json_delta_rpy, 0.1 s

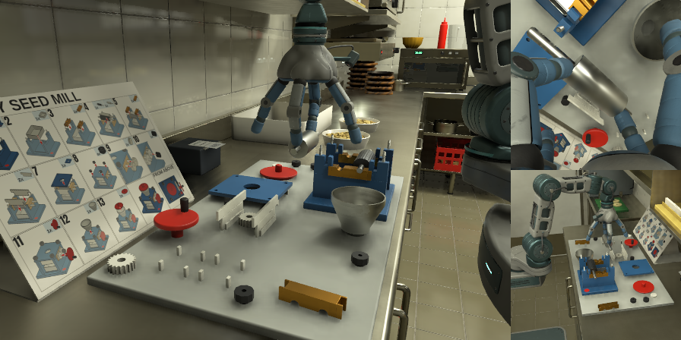R 499 -24 1039, 1 0 -100, 2 100 0, 76, tips 0 -47 157, 97 0 156, 0 48 157, -98 0 156. Base. Camera 308 717 1199, 35 -89 -30, -93 -37 1

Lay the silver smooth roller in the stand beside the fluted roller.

{"arm": {"position": {"x": -10.0, "y": -21.4, "z": 1.0}, "grip": 0.38}}
